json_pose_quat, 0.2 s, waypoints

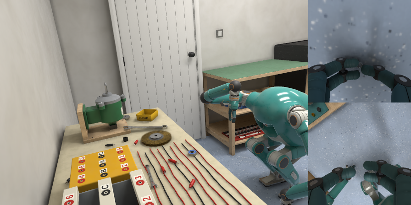R 462 10 680, 9 0 -100, -47 -88 -4, 13, tips 0 -16 130, 12 15 131, -12 15 130. L 279 279 13, 1 0 -100, 1 -100 0, 2, tips 0 11 129, 12 -10 131, -12 -6 129. Base. Camera 1281 1166 1282, -25 -92 -29, -95 29 -12
{"right": {"position": [0.462, 0.010, 0.680], "rotation": [0.010, -0.969, 0.242, -0.046], "gripper": 0.013, "thumb": [0.000, -0.016, 0.130], "index": [0.012, 0.015, 0.131], "middle": [-0.012, 0.015, 0.130]}, "left": {"position": [0.279, 0.279, 0.013], "rotation": [0.001, 1.000, 0.004, 0.004], "gripper": 0.002, "thumb": [0.000, 0.011, 0.129], "index": [0.012, -0.010, 0.131], "middle": [-0.012, -0.006, 0.129]}, "base": [0.000, 0.000, 0.000]}

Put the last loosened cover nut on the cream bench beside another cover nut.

{"right": {"gripper": 0.014, "thumb": [0.000, -0.015, 0.130], "middle": [-0.012, 0.014, 0.130]}, "left": {"position": [0.279, 0.279, 0.022], "gripper": 0.000, "thumb": [0.000, 0.009, 0.128], "index": [0.012, -0.006, 0.129]}}
